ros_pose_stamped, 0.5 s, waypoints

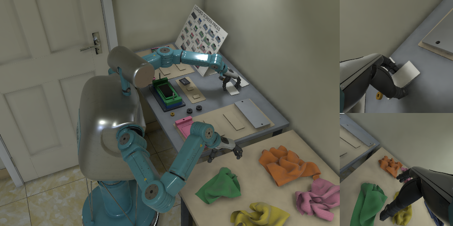R 474 -370 194, 0 0 -100, 100 0 0, 96, tips 15 -12 123, 21 106 124, 4 106 125. L 756 262 15, 0 0 -100, -99 -10 0, 58, tips 15 -10 124, 21 -83 125, 4 -84 125. Base. Camera 70 -1244 1318, 15 72 -68, 97 -23 -2
right_pose: {position: {x: 0.4740, y: -0.3703, z: 0.1940}, orientation: {x: -0.707, y: -0.707, z: 0.000, w: 0.000}}
right_gripper: {position: 0.0960}
right_thumb: {thumb_x: 0.0150, thumb_y: -0.0120, thumb_z: 0.1231}
right_index: {index_x: 0.0212, index_y: 0.1056, index_z: 0.1243}
right_middle: {middle_x: 0.0040, middle_y: 0.1063, middle_z: 0.1253}
left_pose: {position: {x: 0.7560, y: 0.2624, z: 0.0154}, orientation: {x: 0.742, y: -0.671, z: -0.003, w: 0.000}}
left_gripper: {position: 0.0583}
left_thumb: {thumb_x: 0.0151, thumb_y: -0.0101, thumb_z: 0.1240}
left_index: {index_x: 0.0210, index_y: -0.0834, index_z: 0.1252}
left_middle: {middle_x: 0.0037, middle_y: -0.0835, middle_z: 0.1249}
base: {forward: 0.0000, left: 0.0000, turn_left: 0.000}

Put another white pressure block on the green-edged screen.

right_pose: {position: {x: 0.4739, y: -0.3704, z: 0.1933}, orientation: {x: -0.707, y: -0.708, z: 0.000, w: 0.000}}
left_pose: {position: {x: 0.7564, y: 0.2625, z: 0.0121}, orientation: {x: 0.744, y: -0.668, z: -0.002, w: 0.000}}
left_gripper: {position: 0.0487}
left_thumb: {thumb_x: 0.0151, thumb_y: -0.0161, thumb_z: 0.1240}
left_index: {index_x: 0.0208, index_y: -0.0782, index_z: 0.1252}
left_middle: {middle_x: 0.0037, middle_y: -0.0785, middle_z: 0.1248}
base: {forward: -0.0006, left: 0.0000, turn_left: 0.000}
